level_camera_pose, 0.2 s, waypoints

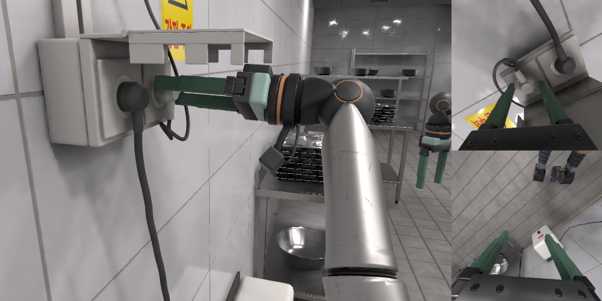R 604 342 927, 0 100 0, -87 0 -49, 80. L -73 43 471, -96 -4 29, -25 -43 -87, 52. Camera 1494, 0 26 96, 100 -1 0
R651586482500600500413500451080 L482511368404496529475457413052

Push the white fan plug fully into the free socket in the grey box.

L493511365405495529475458413052
